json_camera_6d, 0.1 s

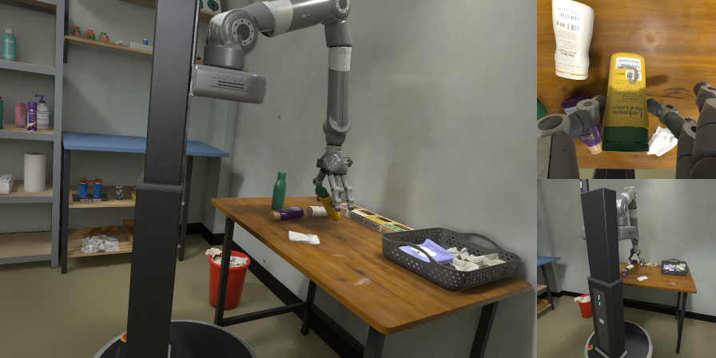R 220 74 1367, -10 97 20, 50 23 -84, 53, tips 0 -39 175, 30 101 174, 0 37 178, -30 99 175. Base. Camera 1162, 13 -97 -19
{"arm": {"position": [0.220, 0.074, 1.367], "rotation": [0.863, -0.015, 0.505, 0.495, 0.226, -0.839], "gripper": 0.053, "thumb": [0.000, -0.039, 0.175], "index": [0.030, 0.101, 0.174], "middle": [0.000, 0.037, 0.178], "ring": [-0.030, 0.099, 0.175]}, "base": [0.000, 0.000, 0.000]}

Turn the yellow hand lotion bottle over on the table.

{"arm": {"position": [0.225, 0.088, 1.369], "rotation": [0.868, -0.184, 0.461, 0.494, 0.230, -0.839], "gripper": 0.038, "thumb": [0.000, -0.019, 0.170], "index": [0.030, 0.099, 0.175], "middle": [0.000, 0.007, 0.169], "ring": [-0.030, 0.096, 0.176]}, "base": [0.000, 0.000, 0.000]}
